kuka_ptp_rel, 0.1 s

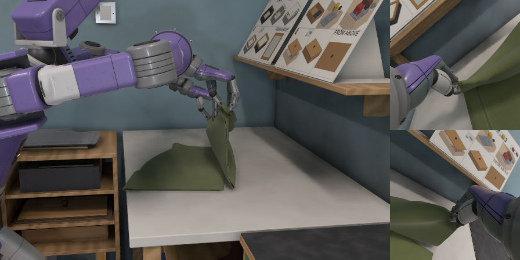R joints 134 12 -90 97 -132 90 -91, 596 58 231, 29 -2 -96, 95 -7 29, 0, tips 16 36 125, 22 51 126, 5 51 127, -12 47 122. L joints -28 104 46 87 91 -22 8, 608 455 116, 29 -2 -96, -95 7 -29, 0, tips 15 -35 125, 21 -50 126, 2 -50 127, -12 -47 122. Torso joints 346. Base. Camera 378 -1245 463, 9 97 -22, 100 -9 1

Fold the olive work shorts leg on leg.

R: PTP_REL {A1 0.03, A2 -1.05, A3 0.08, A4 -1.43, A5 0.27, A6 -0.38, A7 -0.65}
R: GRIP(0.5)
L: PTP_REL {A1 -0.05, A2 0.02, A3 0.03, A4 -0.65, A5 0.44, A6 0.04, A7 -0.40}
SET_base({forward -3.0, left -3.4, turn_left -0.23})
